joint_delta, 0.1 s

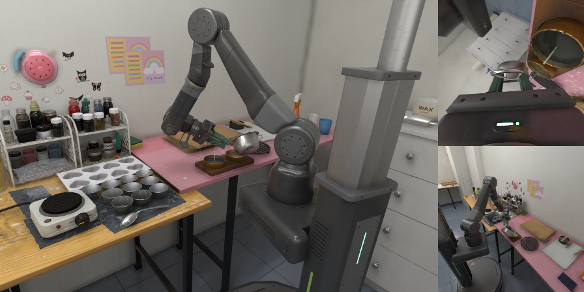R joints -39 52 97 -25 90 -65, 394 72 899, -33 -82 -46, 72 9 -69, 31. Torso joints 440. Base. Camera -545 560 1292, 84 -41 -36, -42 -90 5

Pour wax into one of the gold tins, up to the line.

R501508491502514487469
